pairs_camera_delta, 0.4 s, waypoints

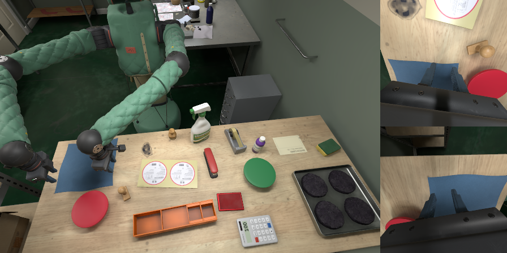R -598 215 816, 1 58 82, -33 -77 55, 38. L -347 173 828, 0 57 82, -4 82 -57, 38. Base. Camera 1771, 0 -58 -82

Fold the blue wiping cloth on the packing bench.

R: position x=-6 y=+47 z=+3 rotation rx=-0.2 ry=+6.2 rz=+9.1 | L: position x=-35 y=+63 z=+8 rotation rx=-0.6 ry=-5.8 rz=-8.0 | base forward=+0 left=+0 turn_left=+0.0
